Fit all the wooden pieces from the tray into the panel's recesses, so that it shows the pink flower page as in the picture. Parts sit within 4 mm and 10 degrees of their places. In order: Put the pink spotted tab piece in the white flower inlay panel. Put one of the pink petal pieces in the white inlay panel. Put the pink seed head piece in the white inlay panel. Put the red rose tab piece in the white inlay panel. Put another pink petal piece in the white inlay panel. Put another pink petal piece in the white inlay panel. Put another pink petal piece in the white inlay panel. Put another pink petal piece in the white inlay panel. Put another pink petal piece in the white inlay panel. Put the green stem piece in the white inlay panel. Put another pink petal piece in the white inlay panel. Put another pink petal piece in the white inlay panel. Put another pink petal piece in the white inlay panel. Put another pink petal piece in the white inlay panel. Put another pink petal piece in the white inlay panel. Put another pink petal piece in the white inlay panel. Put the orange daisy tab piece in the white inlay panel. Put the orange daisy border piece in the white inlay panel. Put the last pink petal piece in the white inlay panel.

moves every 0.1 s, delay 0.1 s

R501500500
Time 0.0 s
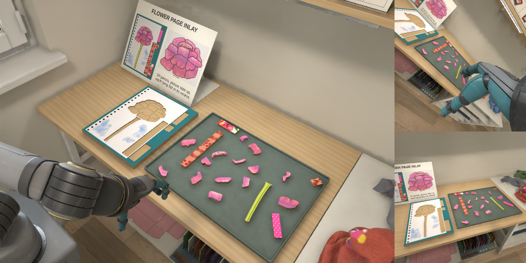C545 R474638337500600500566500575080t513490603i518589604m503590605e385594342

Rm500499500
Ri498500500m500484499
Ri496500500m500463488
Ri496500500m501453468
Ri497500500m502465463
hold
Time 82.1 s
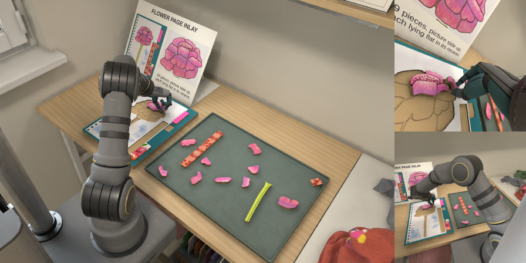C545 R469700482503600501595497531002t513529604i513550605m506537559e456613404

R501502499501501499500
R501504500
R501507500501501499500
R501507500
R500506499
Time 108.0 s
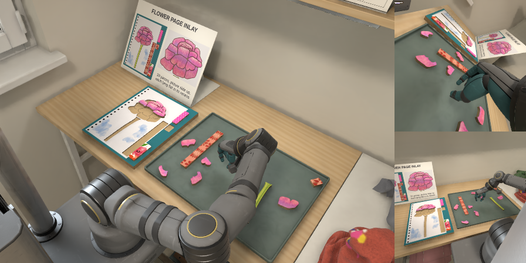C545 R525697412498600504442496581010t512523605i513555606m505537563e504644324

R550503443499474500500e511516512
R543505451498478500500
R536506460498482501500
R526507470498486500500
R518507480498490500500
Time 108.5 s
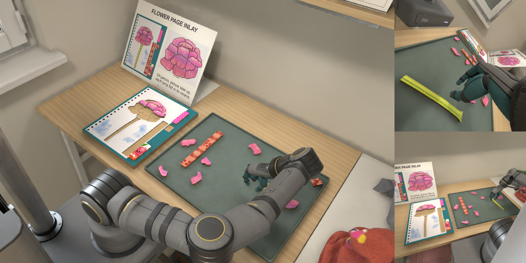C545 R543698393497600504420495560010t512523605i513555606m505537563e507650327

R511505488
hold
hold
hold
hold
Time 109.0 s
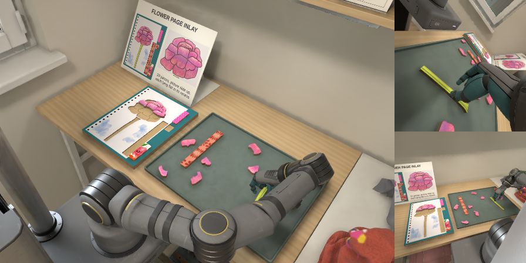C545 R547700388497600502416496554010t512523605i513555606m505537563e509651330

hold
hold
R499501501
hold
hold
R500500501
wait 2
R499504500
R499508499
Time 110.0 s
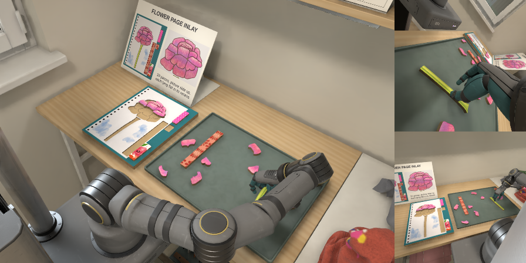C545 R547700389497600502416496554010t512524605i513555606m505537563e509651330

R499513499
R499515499
R499514499
R500511500t500503500i500496500
R500507500t500505500i500494500
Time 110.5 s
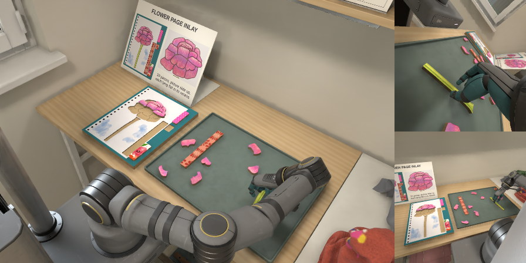C545 R546704388497600502416496554010t512524605i513555606m505537563e509653329

Rt500505500i500494500
Rt500505500i501493500
Rt500502499i500497499
Rt501504499i501495498m500500498
R500499500m500500497
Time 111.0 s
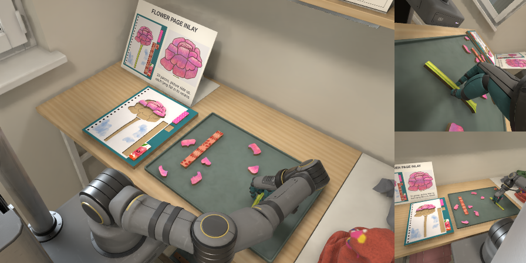C545 R546706388497600502416496554003t512527605i513550606m505537563e509654329

R500495500
R499490501t500504499i500497499m500500498
R496484503
R490481507e497493496
R480480513e495491493
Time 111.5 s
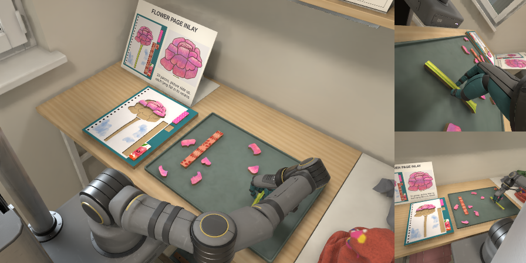C545 R546704388497600502416496554003t513527605i513550606m505537560e509652329

R470481520500501500500e494491491
R458486529e493490490
R448490535500502500500e493492490
R439495541500503500500e494493492
R433497545e496492496
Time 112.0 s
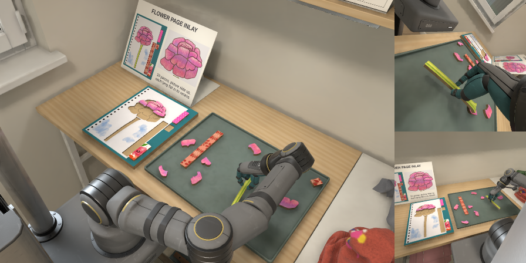C545 R534698396497600502417497555003t513527605i513550606m505537559e506649326

R429499547500503501500e499492501
R428499548501503501500e502491507
R427499548501503501500e505490513
R427499548501503501500e508489520
R427500548
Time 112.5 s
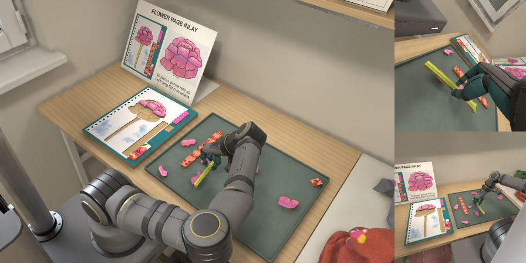C545 R508697413498600501419497558003t513527605i513550606m505537559e506645327

R427500549501503501500
R427500549501503501500
R427500549501503501500
R427500548501503500500
R427500548501503500500e500475565
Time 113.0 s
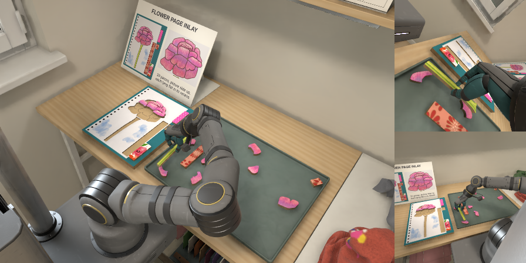C545 R479697432497600501421497561003t513527605i513550606m505537559e510638341

R427499548501503500500
R427499548501503501500
R431499546
R436500543501502501500
R446502536501502500500
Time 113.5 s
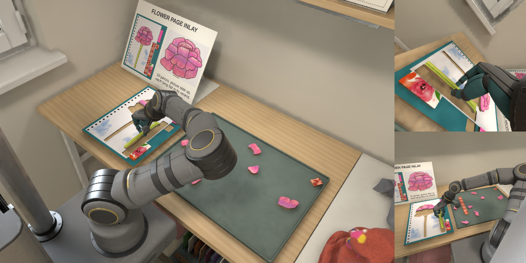C545 R451697449497600501423497564003t513527605i513550606m505537559e507627367

R457503529502502500500
R470504521
R480505515
R489505509
R495505504
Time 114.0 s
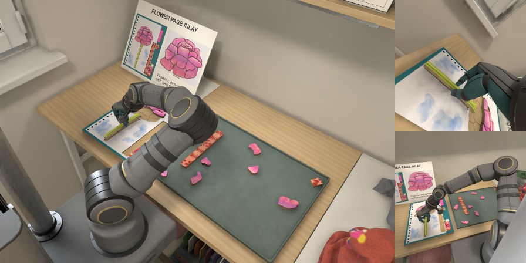C545 R434699461497600502425497566003t513527605i513550606m505537559e497622385

hold
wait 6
R501499499
hold
hold
hold
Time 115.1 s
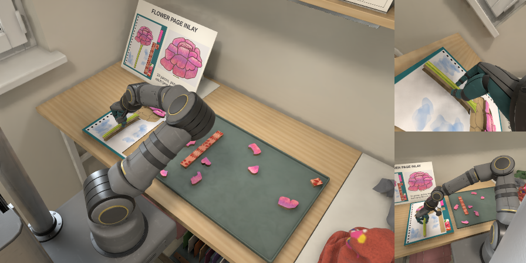C545 R433700461497600503425496566003t513527605i513550606m505537559e496622386

R501501501498501499500
R502504502497501497500
R502506502
R501508501
R501507500
R500506500
